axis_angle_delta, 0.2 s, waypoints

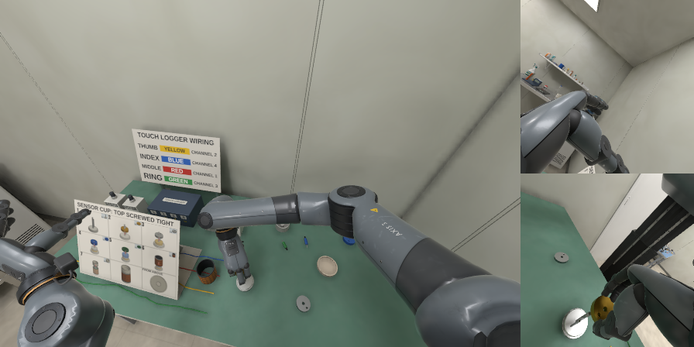R 408 15 138, -1 -1 -100, -97 -23 1, 40, tips 16 12 124, 25 68 125, 6 69 124, -13 42 57. L 429 387 469, 99 12 -3, 10 -92 -38, 96, tips 17 13 122, 29 -106 123, 6 -107 125, -18 -107 121. Base. Camera 134 -10 777, 75 -10 -65, -13 -99 0

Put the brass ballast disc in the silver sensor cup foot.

right position: 0.1 -0.2 -0.4; rotation: 0.58 -0.02 -0.81 0.9; gripper: 2.6; thumb: 0.2 2.3 -0.3; index: -0.1 -1.1 -0.3; middle: 0.0 -0.7 -0.2; ring: 0.0 -0.1 0.1
left position: 0.0 0.0 0.0
base: 0.0 0.0 0.0
